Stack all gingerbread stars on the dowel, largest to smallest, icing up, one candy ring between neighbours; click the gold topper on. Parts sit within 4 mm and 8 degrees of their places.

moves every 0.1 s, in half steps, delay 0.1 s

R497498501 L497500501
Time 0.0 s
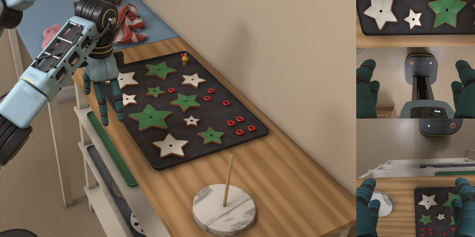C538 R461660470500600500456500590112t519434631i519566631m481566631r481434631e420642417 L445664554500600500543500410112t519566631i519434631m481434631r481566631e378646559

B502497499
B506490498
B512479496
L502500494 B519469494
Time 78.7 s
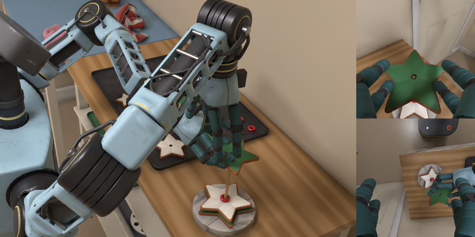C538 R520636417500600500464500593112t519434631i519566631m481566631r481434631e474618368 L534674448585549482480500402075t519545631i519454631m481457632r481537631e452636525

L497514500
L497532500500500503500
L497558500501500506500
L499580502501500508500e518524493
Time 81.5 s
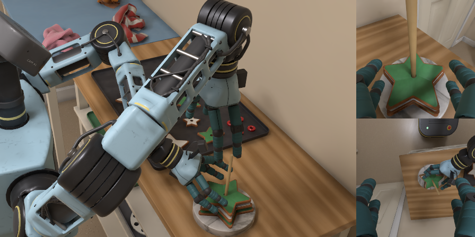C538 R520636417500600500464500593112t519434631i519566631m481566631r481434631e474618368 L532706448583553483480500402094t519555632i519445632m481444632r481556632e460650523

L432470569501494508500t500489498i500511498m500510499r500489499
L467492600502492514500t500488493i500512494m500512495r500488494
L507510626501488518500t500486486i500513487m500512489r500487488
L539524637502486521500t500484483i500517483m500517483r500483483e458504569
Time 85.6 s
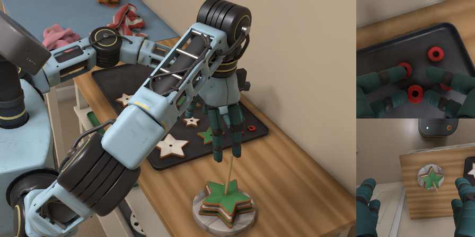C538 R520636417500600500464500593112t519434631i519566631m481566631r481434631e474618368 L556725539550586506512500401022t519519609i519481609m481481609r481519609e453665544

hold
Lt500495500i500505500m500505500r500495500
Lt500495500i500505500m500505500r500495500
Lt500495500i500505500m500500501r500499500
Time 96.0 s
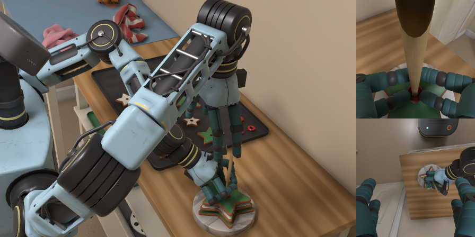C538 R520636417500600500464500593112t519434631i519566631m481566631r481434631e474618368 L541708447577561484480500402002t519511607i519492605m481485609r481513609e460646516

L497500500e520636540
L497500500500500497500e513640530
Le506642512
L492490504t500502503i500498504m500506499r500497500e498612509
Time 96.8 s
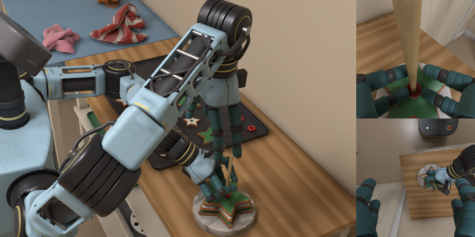C538 R520636417500600500464500593112t519434631i519566631m481566631r481434631e474618368 L539705447578561483479500402023t519521620i519482618m481480618r481519618e464679525

L401490588497522498500i500484506
L413508612498532496500i500491502m500492502
L425522629498538496500t500501500
L433530635498542496500
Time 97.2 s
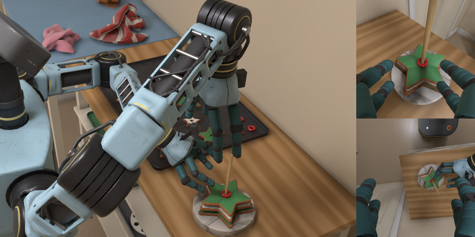C538 R520636417500600500464500593112t519434631i519566631m481566631r481434631e474618368 L525701458577559475469499405068t519543631i519459631m481457631r481542631e455680542

L438532639498544496500
L438532639498544496500
L441530638498544496500
L442528639496542495500
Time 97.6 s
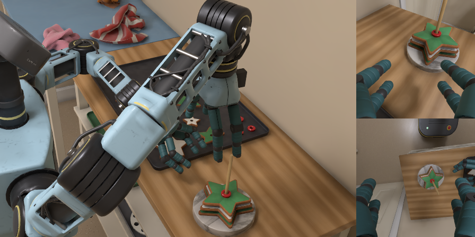C538 R520636417500600500464500593112t519434631i519566631m481566631r481434631e474618368 L514707478570557457448500415071t519544631i519456630m481456631r481544631e431682563

L445526642495538494500
L450524633495532494500
L459520614495524496500
L469514584497516498500
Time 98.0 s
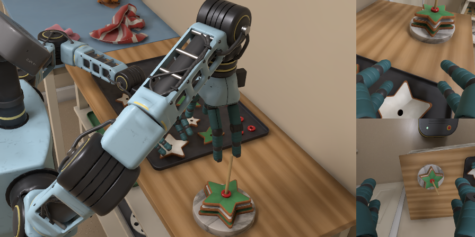C538 R520636417500600500464500593112t519434631i519566631m481566631r481434631e474618368 L505712499560555442431500428071t519544631i519456630m481456631r481544631e406680571

hold
L490502523
hold
hold
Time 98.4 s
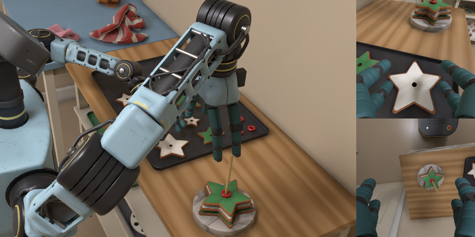C538 R520636417500600500464500593112t519434631i519566631m481566631r481434631e474618368 L501713509557553437426500433071t519544631i519456630m481456631r481544631e398680571

hold
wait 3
L501498498
hold
hold
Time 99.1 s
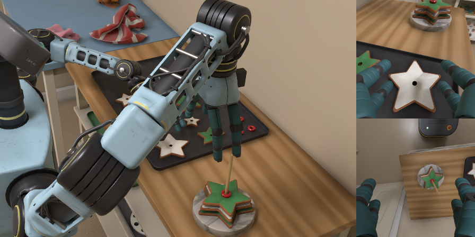C538 R520636417500600500464500593112t519434631i519566631m481566631r481434631e474618368 L501713510556553437426500433071t519544631i519456630m481456631r481544631e398680571

hold
hold
L498518499
L499534502
L499544502
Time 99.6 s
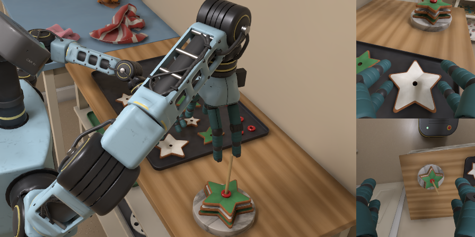C538 R520636417500600500464500593112t519434631i519566631m481566631r481434631e474618368 L501714510557553437426500433071t519544631i519456630m481456631r481544631e398680571

L499540502
L498528499
hold
hold
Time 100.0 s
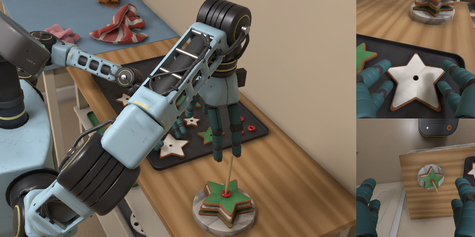C538 R520636417500600500464500593112t519434631i519566631m481566631r481434631e474618368 L501721510556553437426499433071t519544631i519456630m481456631r481544631e399682571

hold
hold
Lm500504500r500491500
Lm500514500
hold
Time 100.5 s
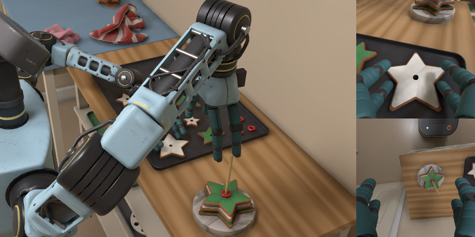C538 R520636417500600500464500593112t519434631i519566631m481566631r481434631e474618368 L501721510557553437426500433071t519544631i519456630m481457631r481540631e399682571

Lr500494500
Lr500491500
Lr500487499
Lr500484499
Lr500483498
hold
Lr500483498
hold
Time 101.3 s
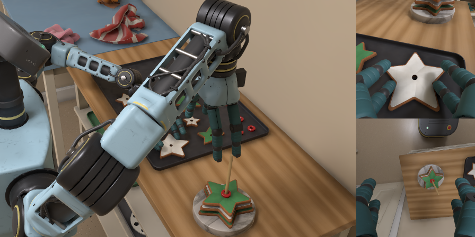C538 R520636417500600500464500593112t519434631i519566631m481566631r481434631e474618368 L501721510557553437426500433071t519544631i519456630m481460631r481536631e399682571

hold
L501476498
L503450492
L513416477500494500500
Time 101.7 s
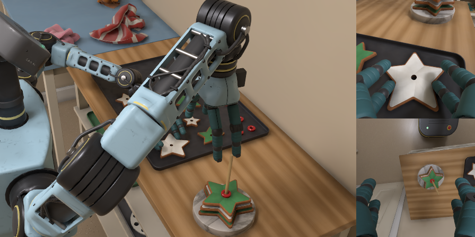C538 R520636417500600500464500593112t519434631i519566631m481566631r481434631e474618368 L501720510556553437426500433071t519544631i519456630m481459631r481534632e399682571

L520394457500486500500e532472501
L531382436500478500500e553466500
L539380419500472497500e574460496
L543382410500470497500
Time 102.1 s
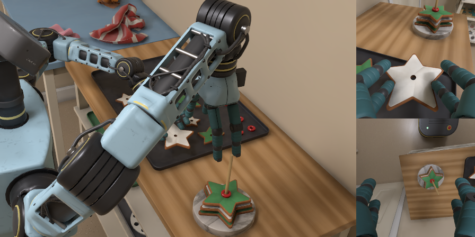C538 R520636417500600500464500593112t519434631i519566631m481566631r481434631e474618368 L504706505560554440430499429071t519544631i519456630m481458631r481533632e403679571

L546384407500466497500
L545384404498464499500
L545384404498464499500
L548388401500462497500
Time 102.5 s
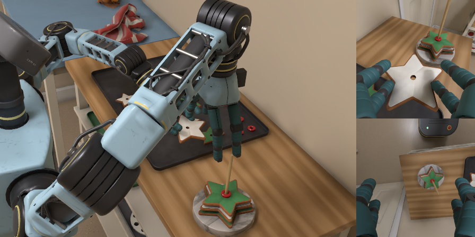C538 R520636417500600500464500593112t519434631i519566631m481566631r481434631e474618368 L512688491569554452443500418071t519544631i519456630m481458631r481533632e418672569

L551396396500462497500
L557420385500464497500e627426398
L561444376500464497500
L565472368498466499500
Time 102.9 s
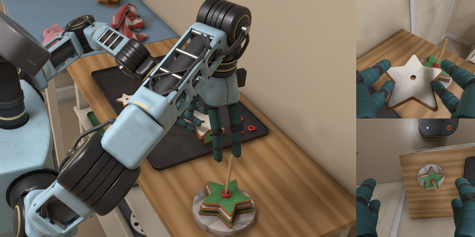C538 R520636417500600500464500593112t519434631i519566631m481566631r481434631e474618368 L521672476577554466460500408071t519544631i519456630m481458631r481533632e439661557

L565492368498470499500
L555502384500476497500
L544506405500484497500
L526504439500490497500
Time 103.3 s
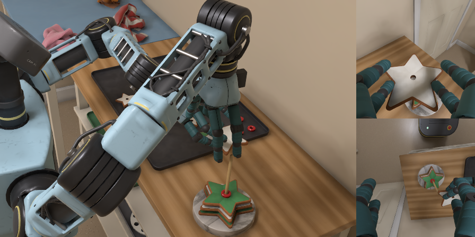C538 R520636417500600500464500593112t519434631i519566631m481566631r481434631e474618368 L530669458581554478474500403071t519544631i519456630m481458631r481533632e455653536

hold
hold
hold
hold
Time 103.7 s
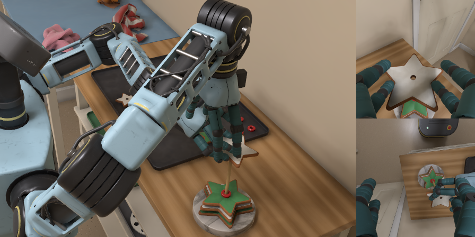C538 R520636417500600500464500593112t519434631i519566631m481566631r481434631e474618368 L535669448583553483480500402071t519544631i519456630m481458631r481533632e459652527

hold
hold
hold
hold
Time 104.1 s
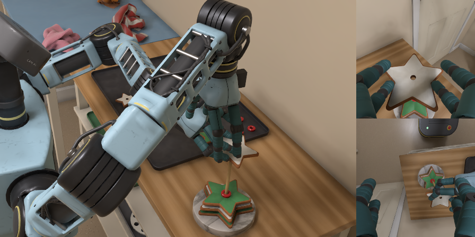C538 R520636417500600500464500593112t519434631i519566631m481566631r481434631e474618368 L535669448583553483480500402071t519544631i519456630m481458631r481533632e459652527

hold
L496498502
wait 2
L496500502
L494504498
L492508497
L494512495
L494512498500500497500
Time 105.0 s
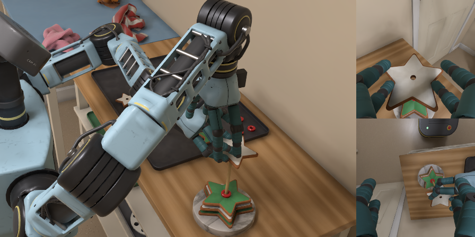C538 R520636417500600500464500593112t519434631i519566631m481566631r481434631e474618368 L534670448583553483480500402071t519544631i519456630m481458631r481533632e459652527

L496514499
L497514500
L497514500500500500500
L497512500
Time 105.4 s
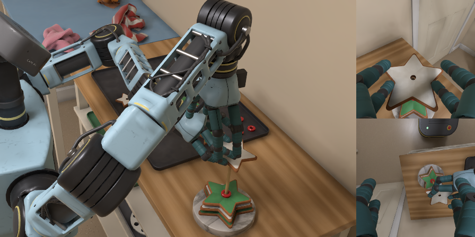C538 R520636417500600500464500593112t519434631i519566631m481566631r481434631e474618368 L534672447584552483480500402071t519544631i519456630m481458631r481533632e460653527

hold
hold
hold
hold
